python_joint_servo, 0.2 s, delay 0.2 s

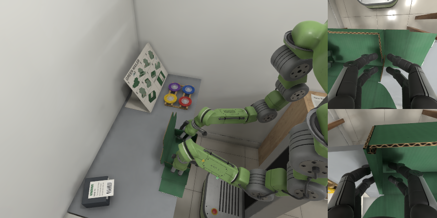R joints -23 -28 40 89 14 -91 -36, 463 -90 33, 45 -4 -89, 6 100 -1, 27, tips 19 -21 147, 18 21 146, -18 22 147, -18 -21 147. L joints -8 -20 37 93 48 -122 -41, 449 121 65, 18 -13 -98, 5 99 -12, 19, tips 18 17 146, 18 -18 146, -18 -18 147, -18 17 147. Torso joints 760. Base. Camera 401 540 1016, 17 -62 -77, -97 -25 -1
right.servo_j([-0.407, -0.497, 0.693, 1.548, 0.250, -1.588, -0.630])
right.gripper.move(0.027)
right.move_thumb(0.019, -0.021, 0.147)
right.move_index(0.018, 0.021, 0.146)
right.move_middle(-0.018, 0.022, 0.147)
right.move_ring(-0.018, -0.021, 0.147)
left.servo_j([-0.135, -0.347, 0.652, 1.617, 0.841, -2.137, -0.714])
left.gripper.move(0.019)
left.move_thumb(0.018, 0.017, 0.146)
left.move_index(0.018, -0.018, 0.146)
left.move_middle(-0.018, -0.018, 0.147)
left.move_ring(-0.018, 0.017, 0.147)
torso.move(0.760)
base.move(0.000, 0.000, 0.000)

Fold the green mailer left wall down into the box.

right.servo_j([-0.324, -0.298, 0.827, 1.205, 0.681, -2.123, -0.476])
right.gripper.move(0.026)
right.move_thumb(0.019, -0.021, 0.146)
left.servo_j([0.043, -0.326, 0.812, 1.458, 1.267, -2.408, -0.615])
left.gripper.move(0.039)
left.move_thumb(0.018, 0.027, 0.147)
left.move_index(0.018, -0.028, 0.147)
left.move_middle(-0.018, -0.028, 0.147)
left.move_ring(-0.018, 0.028, 0.147)
